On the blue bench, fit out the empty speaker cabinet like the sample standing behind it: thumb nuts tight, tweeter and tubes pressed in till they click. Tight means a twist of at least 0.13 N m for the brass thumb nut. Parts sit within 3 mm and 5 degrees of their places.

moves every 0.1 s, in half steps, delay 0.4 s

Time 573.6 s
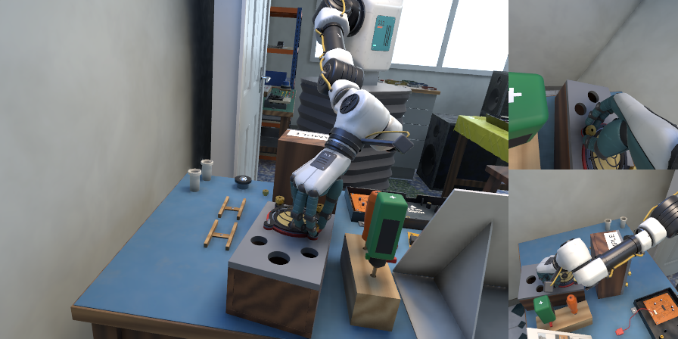C522 R533578387500600500421500439019t515529625i524563626m506563625r490541560l478540554e559522483

R497494505498406500500r500500502
R499494504500406500500r500500502l501500502
R500494502500434500500r500499503l501499502
R498496502500468500500
hold
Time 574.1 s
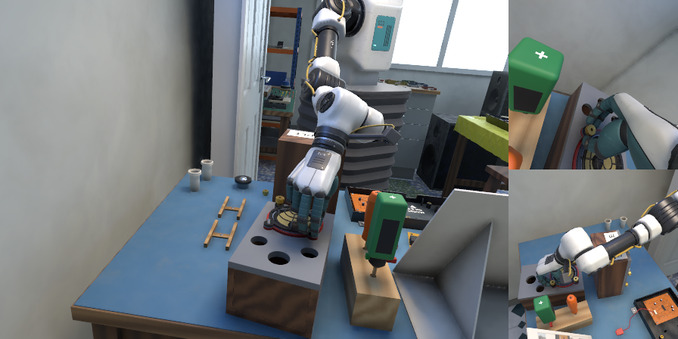C522 R533578387500600500455500411020t515529625i524564626m506565626r490541563l478540557e549530489

hold
hold
R499500506t499505500i500494500m500494500
hold
R499502506500502500500t499505500i500494500m500494500
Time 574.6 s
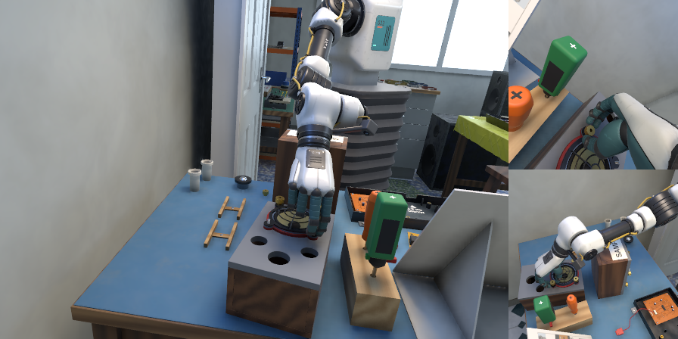C522 R533578387500600500491500400019t516530625i524564626m506565626r490540566l478539559e541530491

Rt500507498i499495498m500496498
R501500504500504500500t502521492i498488495m500490495r500500497l501500498
R501500504500508500500t500506498i499496498m500496498r500500499l501500500
R501496504500532500500t501512496i499492498m500494498r500500497l500500498
R501496504500552500500t502518493i498490497m499492497r500500497l500500497
R503496504500546500500t501512496i498492498m499495498l500500497
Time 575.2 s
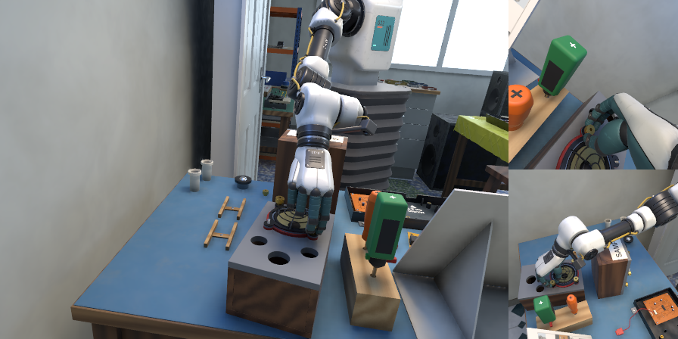C522 R532578387500600500491500400009t515535624i524559626m506558626r490540566l479539559e540530492

Rt502511496i498494498r500500497l501501498
R501496504500506500500t504507498i499496499m500496499r500500497l501501498
Rt504506498m501496498l501501498
Ri499496499m501496499r500500497l500500498
Rt504505499i499496499r500501498l500500498
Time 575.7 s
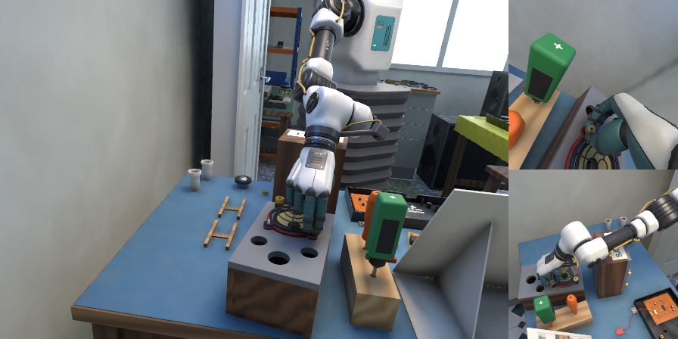C522 R533578387500600500466500406003t513538623i524556625m506557625r490540562l479539556e545531491

R501498504500516500500t504504500i499497499m500497499l499501499
R501498504500546500500i499497499r499502501l500501500
R503496504500556500500t502502500r499501502l500500502
R503496504500538502500i499498499r500500503
Rt502503499r500499503l500499503
